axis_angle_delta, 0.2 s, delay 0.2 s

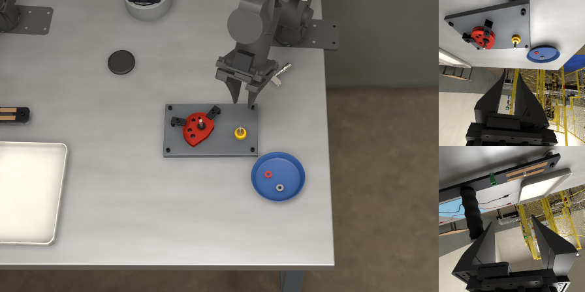R 289 -316 115, 79 17 -59, -13 99 10, 75. L 284 224 117, 63 -21 -74, 32 95 0, 25. Camera 897 286 1273, -41 -8 -91, -9 100 -5

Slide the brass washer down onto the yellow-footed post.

done
